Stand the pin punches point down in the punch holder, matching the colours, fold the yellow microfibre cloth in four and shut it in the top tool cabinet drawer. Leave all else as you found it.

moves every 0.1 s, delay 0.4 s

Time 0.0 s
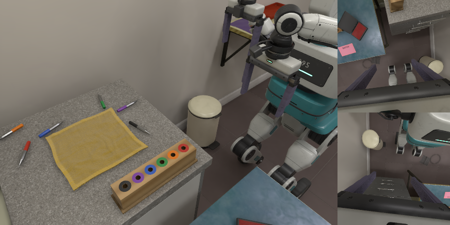C542 R572611475500600500557500418128e574565547 L577622401500600500443500582128e648569383

hold
R500498500 L500498500
R500494500e500493500 L500494500e500493500
R500487500e500486500 L500487500e500486500
R500482500e500481500 L500481500e500482500
R500477500e501479499 L500477500e500480501
R500475500e501479499 L500476500e500479501
R500477500e500479499 L500477500e500480501
R500480500e500480500 L500479500e500480500
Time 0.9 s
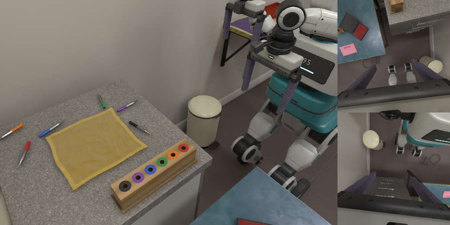C542 R572606475500600500557500418128e574560547 L577616401500600500442500582128e648564384

R500480500e500480500 L500481500e500480500
R500480500e500480500 L500481500e500480500
R500482500e500480500 L500481501e500480500
R500481500e500480500 L500480501e500480500
R500480500e500480500 L500480500e500480500
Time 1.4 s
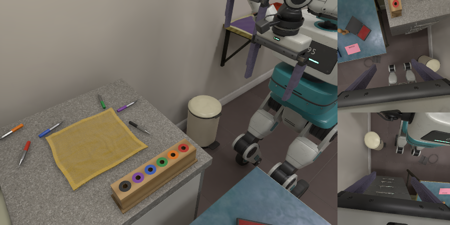C542 R572594474500600500557500418128e575550546 L577605401500600500442500582128e648554384

R500481500e500481500 L500481500e500480499
R500480500e500480500 L500481500e500480500
R500480500e500480500 L500481500e500480500
R501481500e500480500 L500480500e500480500
R500484500e499481501 L500483500e500481499
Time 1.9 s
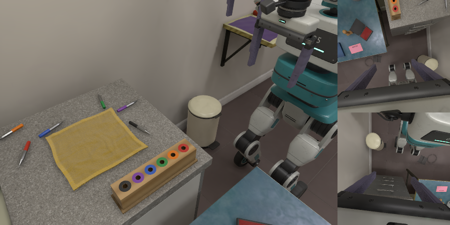C542 R572582474500600500557500418128e575537546 L577592401500600500443500582128e648541384

R500489500e498485502 L500489500e500484497
R500495500 Le500492498
hold
hold
hold
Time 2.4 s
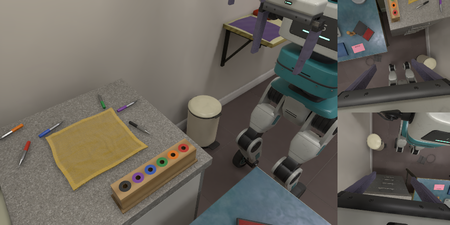C542 R572572475500600500557500418128e574526547 L577583401500600500443500582128e648530383

hold
L500501498500502502500
L500503496499504504500
L501506493498508507500
L501508491498511509500
R500500500 L502509489498512510500
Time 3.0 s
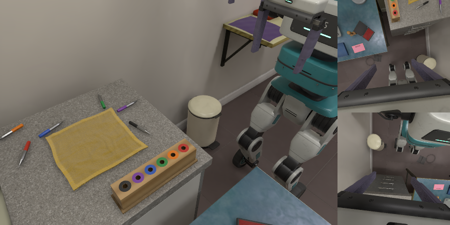C542 R572572475500600500557500418128e574526547 L577583401500600500443500582128e648530383

L502510489498512511500
L501510490498513512500
L501510490498513512500
L502510490498513511500e526509481
L502509490497513511500
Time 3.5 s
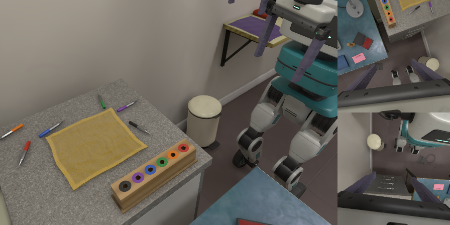C542 R572572475500600500557500418128e574526547 L577587396484599498459495591128e660531372

L502509490497513511500
L502510490498513511500
L501510490498512511500
L502509491498512511500
L502508492498512511500
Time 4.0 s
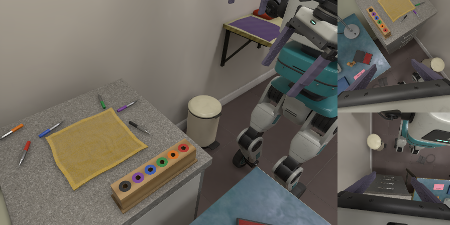C542 R572572475500600500557500418128e574526547 L578593391461592500485494599128e675538361

L502508492498511510500
L502506494498509507500
L501504496499506504500
L500502498499502502500
hold
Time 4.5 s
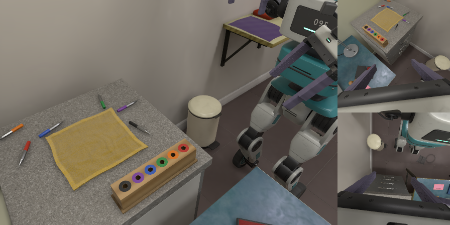C542 R572572475500600500557500418128e574526547 L579598385443582508510498599128e688550352

hold
hold
R499500501
R498499502500501500500
R496499504499503501500
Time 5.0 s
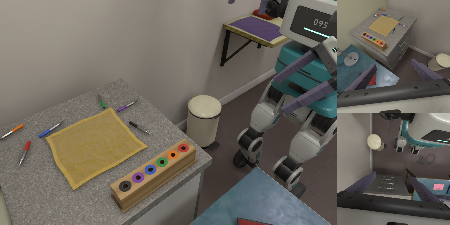C542 R572572475500600500557500418128e574526547 L580600384439579510517501599128e691553351

R494499506499504502500e505500508
R492498508499505502500e507499509
R490498510499507502500e506500511
R488498513498508502500e507502514
R487498516498509502500e508503516
R487498518498511502500e509504517
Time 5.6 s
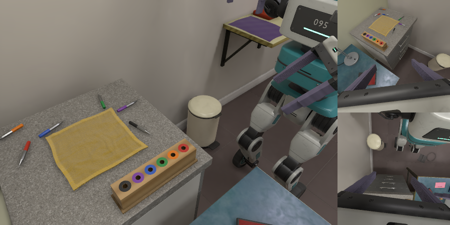C542 R570572476499600499554500416128e575526549 L580600384439579510517500599128e691553351

R486498519497512503500e510505518
R485499521497512503500e511507520
R485500524497512502500e511509521
R485501525496513501500e511511522
R485502526495514501500e511513523
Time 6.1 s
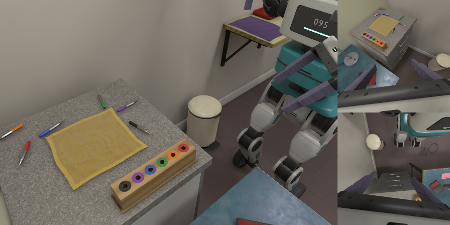C542 R562571485494600495537498407128e580528559 L580600384439579510517500599128e691552351

R485504527495514500500e510515523
R487507527495514500500e509518522
R488510526495513499500e509520522
R489512524494513498500e508522521
R490515522494513498500e506525520
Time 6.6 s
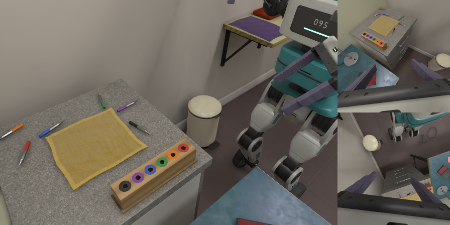C542 R555571497490599489515491402128e585534569 L580600384439579510517500599128e691553351

R491518519494511497500e503527517
R491519515494510496500e501527515
R493521510494509496500e499528513
R494523506494508496500e496529510
R495524501495506495500e493529507
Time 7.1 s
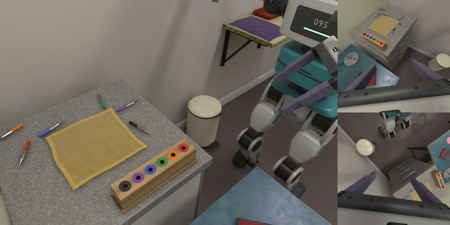C542 R547578512489597479487478403128e589550584 L580600384439579510517500599128e691553351

R496524496495505495500e490528503 L500500500
R497524491496503495500e487528500
R498523486497501496500e483526496
R499522482498500496500e480524493
R500519479499500497500e479520491
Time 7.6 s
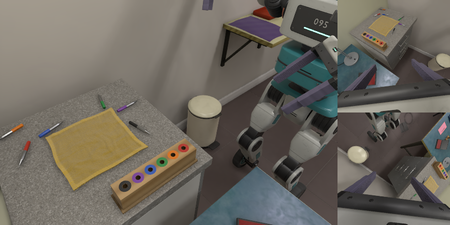C542 R544589516493595469472469409128e587563589 L580600384439579510517500599128e691552351

R501517477500499498500e479515489
R502515475501497499500e478512486
R503513474502497500500e478510484
R504511474503497501500e479504483 Le500499501
R504508476504496503500e481498481
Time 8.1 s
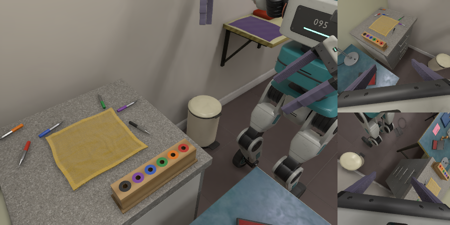C542 R543603506500593464467466412128e576579585 L580600384439579510517500599128e691552351

R503506474505496505500e479493478
R503505477506496505500e481490479
R502504482506497506500e486485482
R501503485507498507500e487484483
R500501488507498508500e489483483
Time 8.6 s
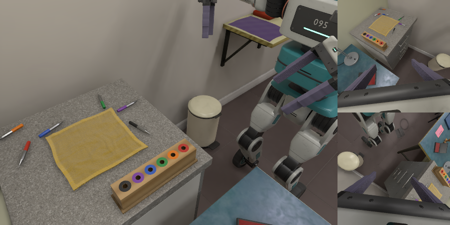C542 R545609492500595469474470408128e564580574 L580600384439579510517501599128e691552351

R498501491507499509500e493479485
R496499494507500509500e495477485
R495498497507500510500e498476488
R494497499507501510500e500475488
R493495502507502510500e501477489
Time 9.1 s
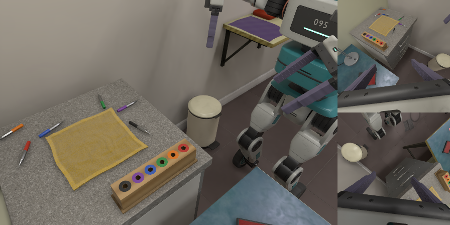C542 R546611483488598482481480404128e557570564 L580600384439579510517500599128e691552351

R492495504507502510500e503477491
R491494505506502510500e505478492
R491493506506503509500e507477494
R491492508506503509500e508479495
R491492509505503509500e508482496
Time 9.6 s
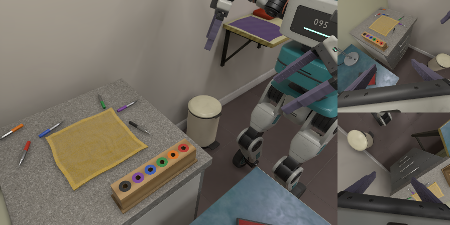C542 R543609482471596495482490402128e556560559 L580600384439579510517500599128e691552351

R491492509504504508500e508484497
R492492508503504507500e508484497
R493493508503503506500e508486498
R494493508503502506500e508488498
R495494507503502505500e506491499
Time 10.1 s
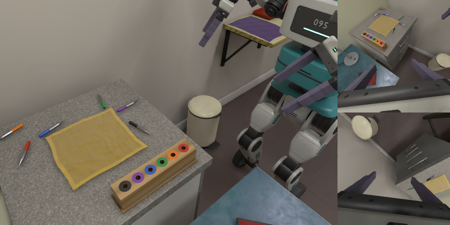C542 R537605486454589508478497402128e560548556 L580600384439579510517500599128e691552351

R496495505502502504500e505493498
R496496504501502503500e504494499
R497497503501501502500e503496500
hold
hold
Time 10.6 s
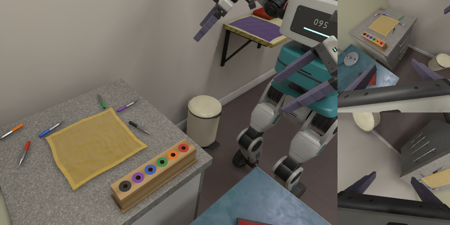C542 R533601491444581516472500404128e565540555 L580600384439579510517500599128e691552351

hold
B501500498
B507500490
R500500500 B517500477
R499501500 L498501500 B527499463
R498501501 B536498451
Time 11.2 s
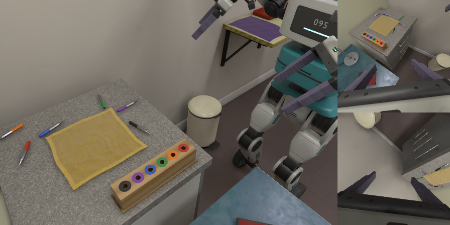C542 R532600492442580518471500404128e566539554 L580600384439579510517500599128e691552351

L498501501 B543498441
R499501501500501500500 B547497434
B550497430
B551497429
B549497431
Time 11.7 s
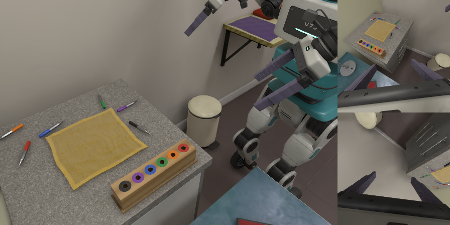C542 R524600502445580525459500409128e565539561 L557600389441579518530501595128e656552340

B545497436
L501499501 B539497445
B532498455
B523499468
R501499499 L501499499 B513500482
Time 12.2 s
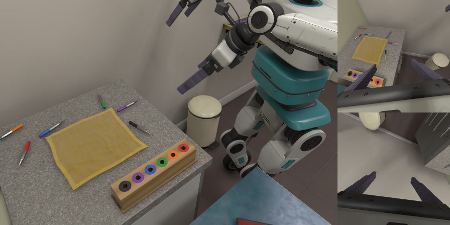C542 R511600524453580538437500422128e566539570 L515600406448579532552500585128e607552335

L502499498 B506500496
R501499499500499500500 B511500511
B526501527
R496501498 L497502499 B541502540
L496503498 B551502548
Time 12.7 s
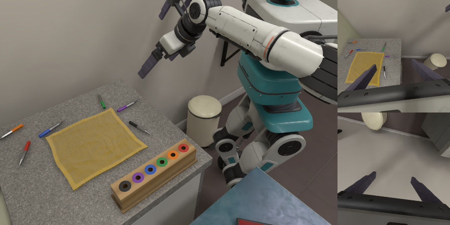C542 R506600539460580545426500433128e566539576 L492600422453579539565500576128e571552337

L499501498 B555502551
B553502550
B546502544
B535502533
B520501520
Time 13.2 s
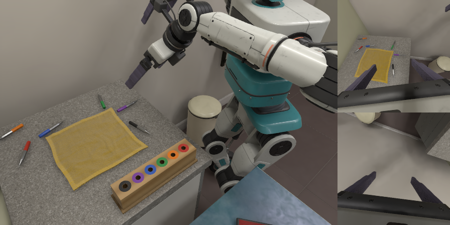C542 R482600524455580539435500424128e538539568 L481600406449579534556501583128e570552331

B506500508
R503499503 L502498503 B499500508
B498500519
R499500499 L500500499 B499500532
B500500543
